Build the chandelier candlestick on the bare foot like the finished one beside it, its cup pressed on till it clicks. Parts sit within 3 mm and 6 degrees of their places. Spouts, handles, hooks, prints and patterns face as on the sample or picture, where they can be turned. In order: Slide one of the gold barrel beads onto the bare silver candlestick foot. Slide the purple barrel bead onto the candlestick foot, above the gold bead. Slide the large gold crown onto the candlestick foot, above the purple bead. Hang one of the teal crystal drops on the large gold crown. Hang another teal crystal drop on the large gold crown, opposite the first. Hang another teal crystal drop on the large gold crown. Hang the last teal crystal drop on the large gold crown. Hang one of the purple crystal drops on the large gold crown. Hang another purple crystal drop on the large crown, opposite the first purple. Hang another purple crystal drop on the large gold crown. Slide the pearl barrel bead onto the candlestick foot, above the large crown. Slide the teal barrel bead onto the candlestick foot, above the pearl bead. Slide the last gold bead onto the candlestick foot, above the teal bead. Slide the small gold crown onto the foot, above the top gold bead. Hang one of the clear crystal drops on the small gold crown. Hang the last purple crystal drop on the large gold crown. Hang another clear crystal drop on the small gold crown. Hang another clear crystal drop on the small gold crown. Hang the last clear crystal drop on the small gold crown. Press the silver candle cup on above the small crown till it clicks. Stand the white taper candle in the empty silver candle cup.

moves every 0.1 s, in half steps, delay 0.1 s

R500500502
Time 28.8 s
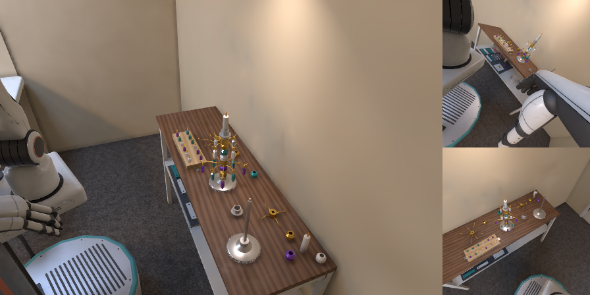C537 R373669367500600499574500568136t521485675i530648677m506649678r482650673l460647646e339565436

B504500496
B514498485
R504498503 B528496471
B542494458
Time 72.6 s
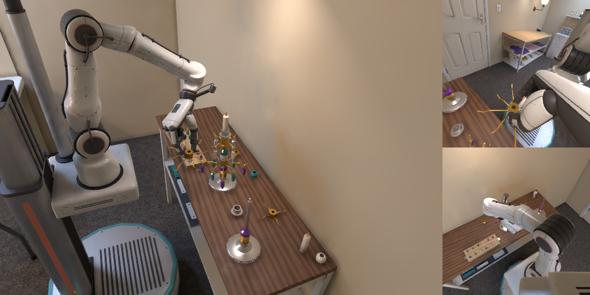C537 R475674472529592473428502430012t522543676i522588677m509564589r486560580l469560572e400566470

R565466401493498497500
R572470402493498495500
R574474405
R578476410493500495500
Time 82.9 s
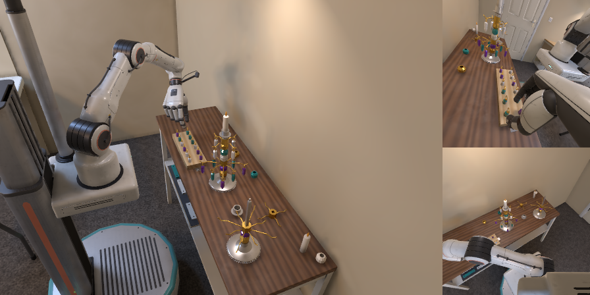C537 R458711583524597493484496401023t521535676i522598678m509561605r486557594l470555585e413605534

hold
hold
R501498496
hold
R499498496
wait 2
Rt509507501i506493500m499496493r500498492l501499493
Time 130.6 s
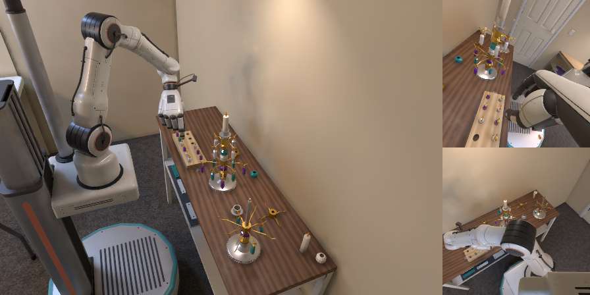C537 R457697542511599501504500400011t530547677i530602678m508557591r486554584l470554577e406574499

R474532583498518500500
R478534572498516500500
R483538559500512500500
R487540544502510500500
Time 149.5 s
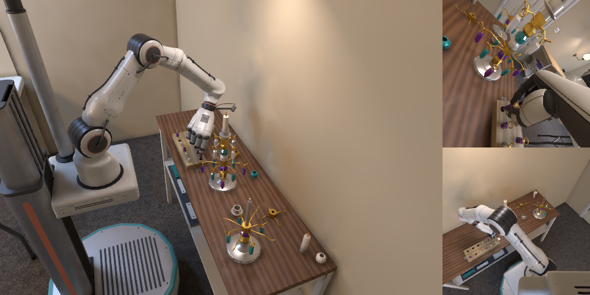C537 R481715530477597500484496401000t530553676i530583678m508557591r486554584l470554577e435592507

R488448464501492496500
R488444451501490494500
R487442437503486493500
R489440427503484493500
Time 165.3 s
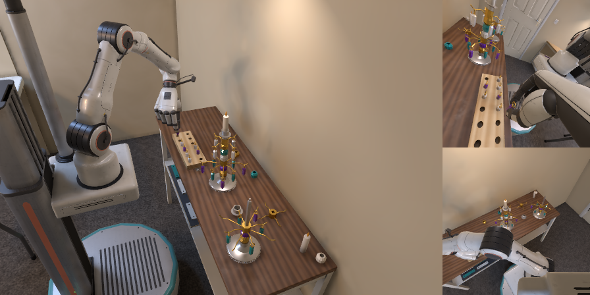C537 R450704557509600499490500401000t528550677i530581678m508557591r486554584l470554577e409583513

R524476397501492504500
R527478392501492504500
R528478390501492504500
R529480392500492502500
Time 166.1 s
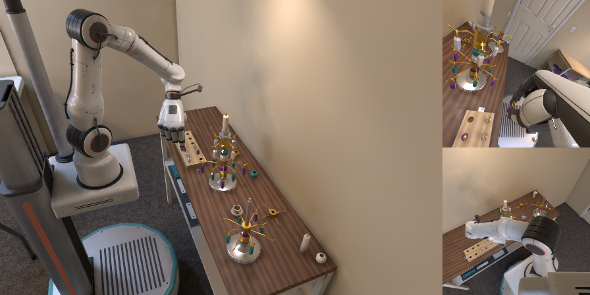C537 R461695512503600506502506400000t528550677i530581678m508557591r486554584l470554577e401567479

R534486387498492502500
R535488384498492502500
R534490387498492502500
R534492387498490502500
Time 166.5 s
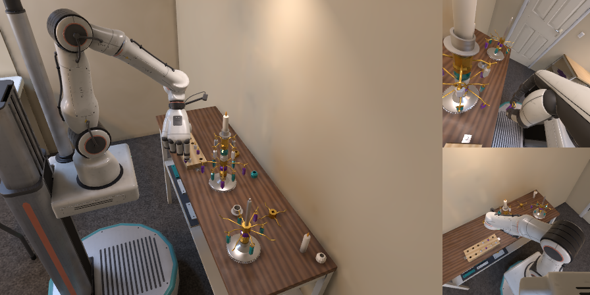C537 R468693488500600508509508401000t528550677i530581678m508557591r486554584l470554577e393565467

R536494386496490503500
R536498388496492501500
R536500386496490501500
R536504386494490501500
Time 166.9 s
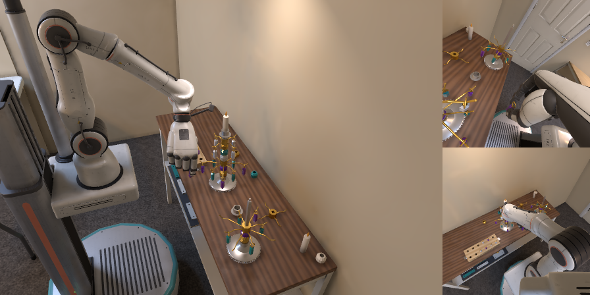C537 R476692464496600509516509402000t528550677i530581678m508557591r486554584l470554577e388565463

R538506388494490499500
R539510390494488499500
R536514388493488497500
R535516393491488498500
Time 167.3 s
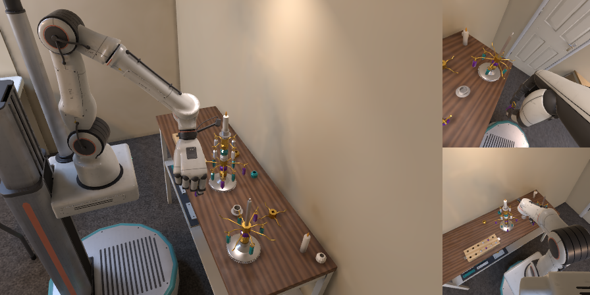C537 R483693440494600507524509403000t528550677i530581678m508557591r486554584l470554577e391565464

R537516394491488498500
R538516396493488497500
R538518398493488497500
R537518404493488497500
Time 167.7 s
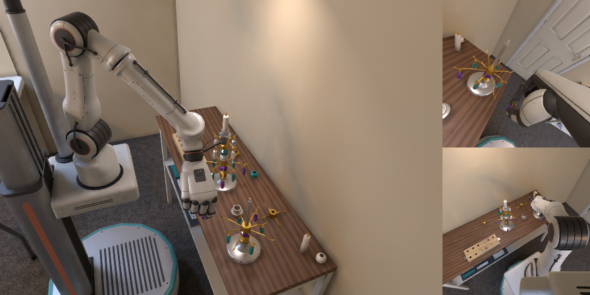C537 R491697416493600504533506406000t528550677i530581678m508557591r486554584l470554577e401566461

R539518410493488497500
R538518417493488497500
R538518427493488495500
R540518437493488495500
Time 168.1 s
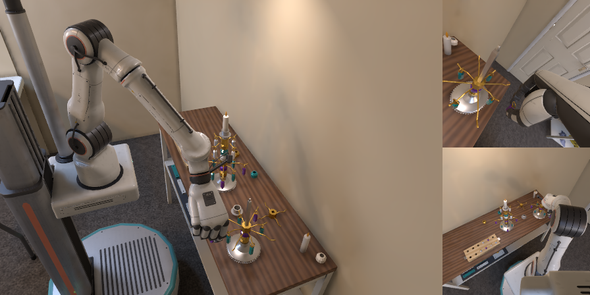C537 R499701397493600501542504409000t528550677i530581678m508557591r486554584l470554577e412569454

R539516449493490497500
R537514462496492499500
R532512475496494499500
R522506487
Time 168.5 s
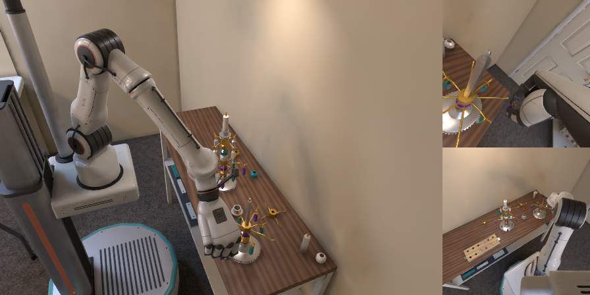C537 R507705385494600498549502413000t528550677i530581678m508557591r486554584l470554577e421573447

R511502496497498496500
hold
R500498500
R500498500
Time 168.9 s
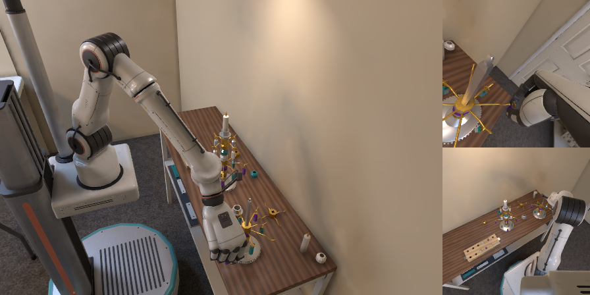C537 R511707383495600497551500414000t528550677i530581678m508557591r486554584l470554577e423574446

hold
hold
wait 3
R496498503
hold
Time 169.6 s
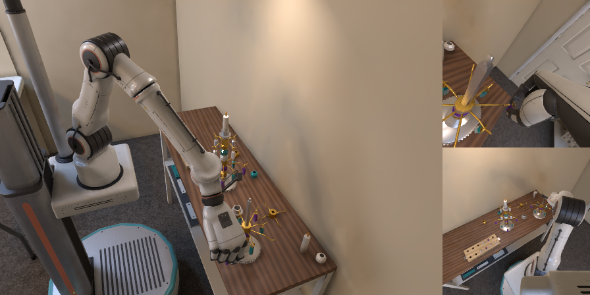C537 R511707383495600497551500414000t528550677i530581678m508557591r486554584l470554577e424574446

R498498502
hold
hold
R500498502
R501498504
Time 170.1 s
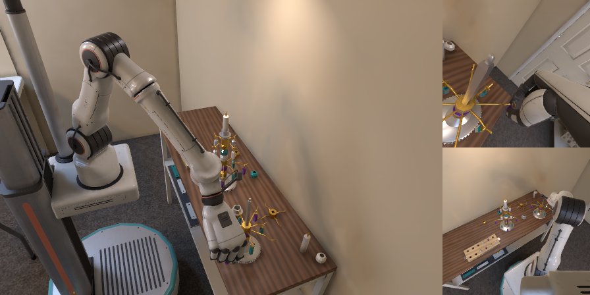C537 R511707384495600497551500414000t528550677i530581678m508557591r486554584l470554577e423574446

R504500509498500500500
R505500513
R508504517498500498500
R508506517
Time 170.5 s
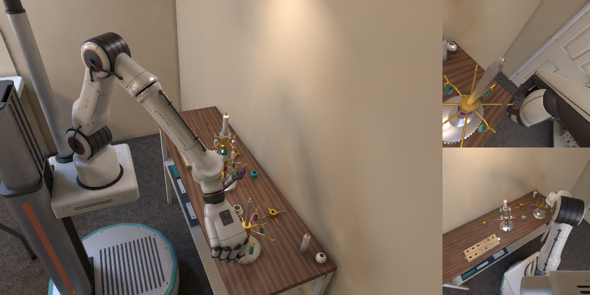C537 R512707386495600496551499414000t528550677i530581678m508557591r486554584l470554577e424574447

R508508517
R507508515
R504510511
R502508508
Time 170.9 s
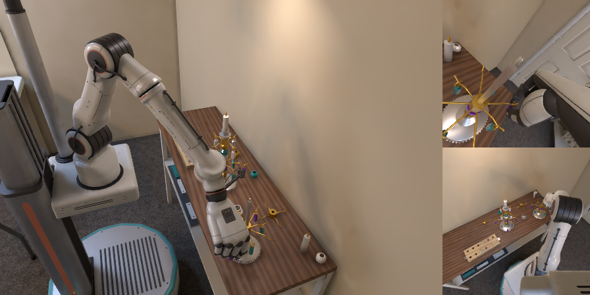C537 R514709389495600495551498414000t528550677i530581678m508557591r486554584l470554577e426575447

R501504504
hold
hold
hold
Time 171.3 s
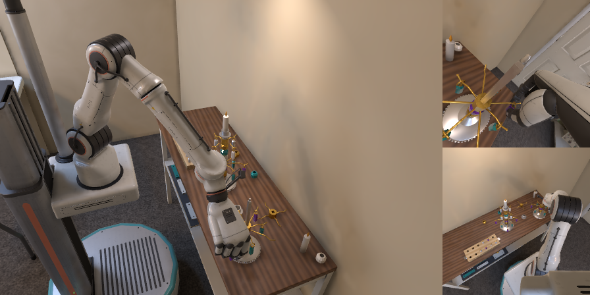C537 R514710389495600495551498414000t528550677i530581678m508557591r486554584l470554577e427575447

Rt507485499i500509500
Rt511480498i499509500
Rt512479498i498509500
Rt500495500i500508500
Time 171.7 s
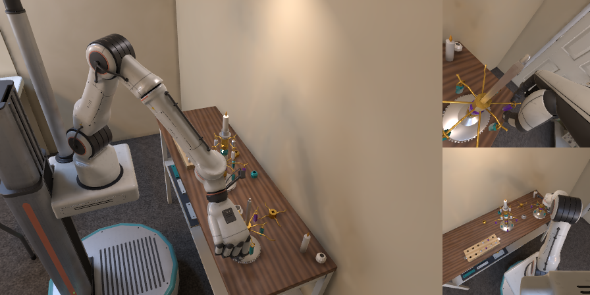C537 R514710389496600495551498414017t537535676i530589678m508557591r486554584l470554577e427575447

Rt493506502i501504500
Rt491510502i501502500
hold
hold
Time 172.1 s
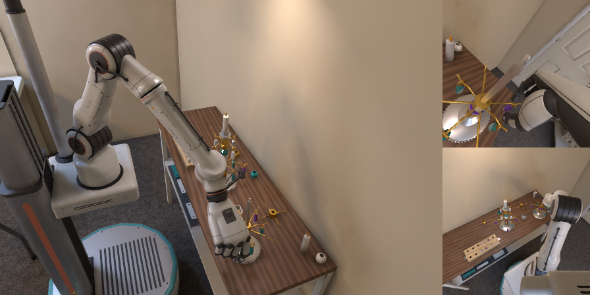C537 R514710389496600495551498414016t531538677i530594678m508557591r486554584l470554577e427575447

Rt499501500
hold
hold
hold
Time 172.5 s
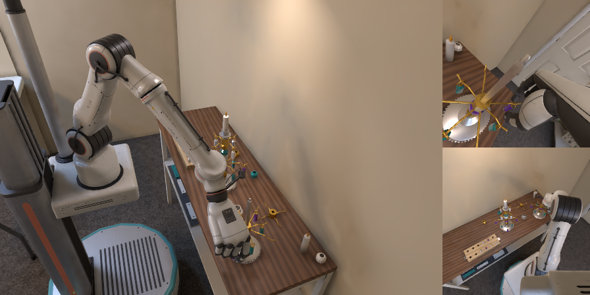C537 R514710389496600495551498414015t530540677i530594678m508557591r486554584l470554577e427575447

hold
hold
hold
hold
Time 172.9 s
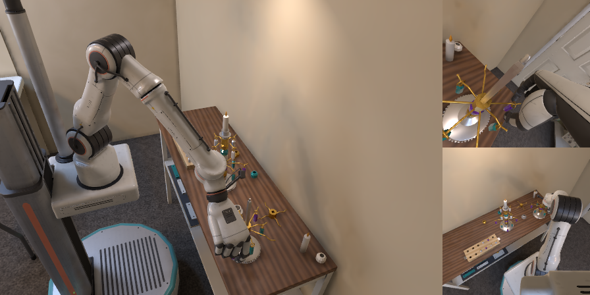C537 R514710389496600495551498414015t530540677i530594678m508557591r486554584l470554577e427575447

hold
hold
hold
hold
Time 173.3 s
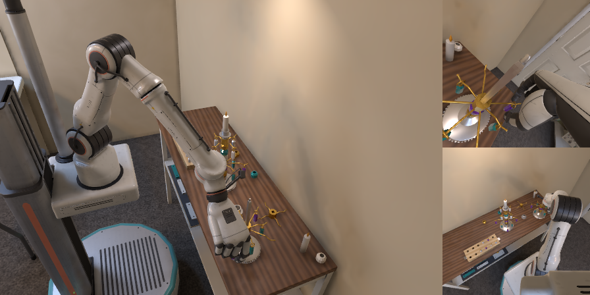C537 R514710389496600495551498414015t530540677i530594678m508557591r486554584l470554577e427575447

hold
R496498501
R494498499
R489498494
R484498491
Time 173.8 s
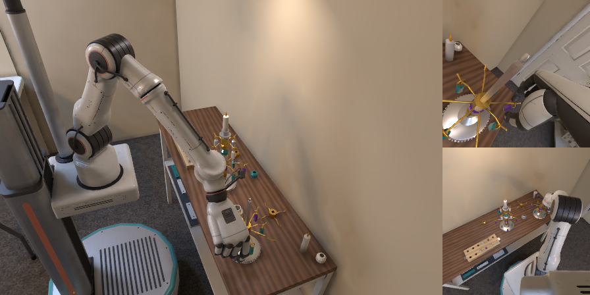C537 R514710389496600495551498414015t530540677i530594678m508557591r486554584l470554577e426575447

R480496490
R475496489
R468492494
R462488504500504500500
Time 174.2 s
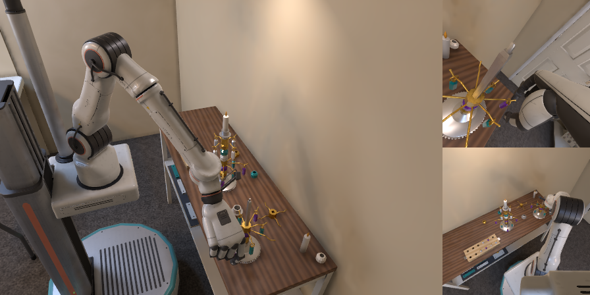C537 R510710387496600495551498414015t530540677i530594678m508557591r486554584l470554577e424574447

R457482517502508500500
R454478532502508502500
R455474550505510503500
R458472566505510503500
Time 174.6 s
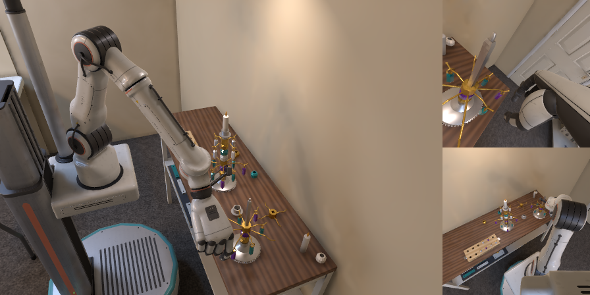C537 R501706390496600496547499412015t530540677i530594678m508557591r486554584l470554577e416570451

R462470581505510503500
R464468593507510503500
R466468603507510503500
R469468608507510503500
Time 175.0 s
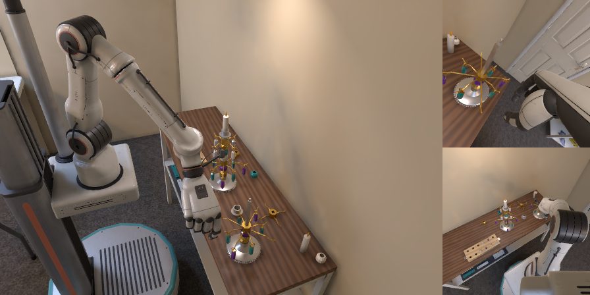C537 R492700407495600499540501408015t530540677i530594678m508557591r486554584l470554577e404566459

R471470614509510502500
R472472620509510502500
R471476625509510502500
R473480624508508500500
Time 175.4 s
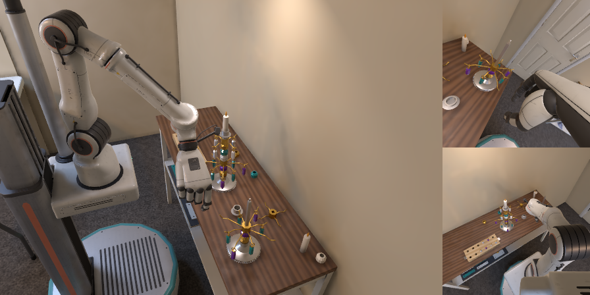C537 R486693432496600503532504405015t530540677i530594678m508557591r486554584l470554577e391565463

R473486626506508501500
R473492628504510501500
R478498629504512501500
R482504630504512501500
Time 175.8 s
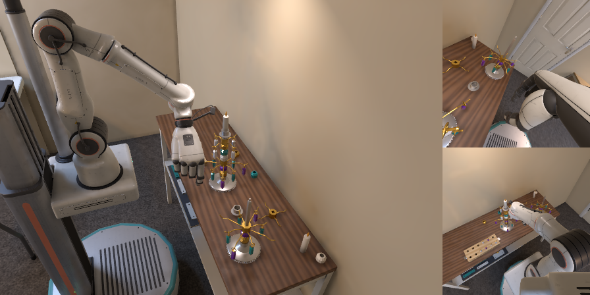C537 R480689459499600504525504403015t530540677i530594678m508557591r486554584l470554577e387565463

R486508630503512504500
R488514629501514506500
R493518626499516506500
R495522626499518506500
